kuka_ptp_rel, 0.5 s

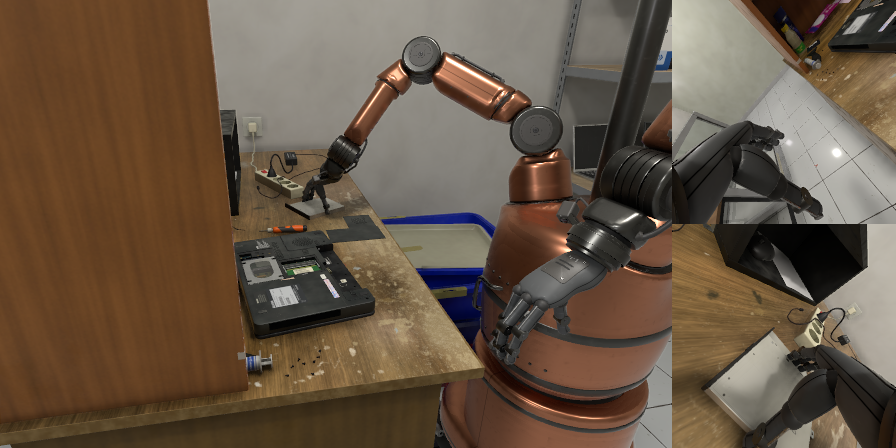R joints 42 42 10 97 74 -40 -57, 463 -527 12, 3 -2 -100, 32 -95 3, 81, tips 12 -16 100, 17 95 101, 3 96 102, -10 95 99. L joints 6 12 -15 127 -25 0 -1, 437 302 146, -1 0 -100, -100 0 1, 81, tips 13 10 103, 18 -89 104, 3 -89 105, -11 -90 102. Torso joints 35. Camera 803 627 483, -30 -86 -40, -94 33 0

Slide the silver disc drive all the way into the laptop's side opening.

R: PTP_REL {A1 -0.17, A2 -1.15, A3 0.10, A4 0.59, A5 0.96, A6 -0.05, A7 -0.82}
L: PTP_REL {A1 0.47, A2 -0.09, A3 0.39, A4 0.05, A5 -0.06, A6 -0.02, A7 -0.06}
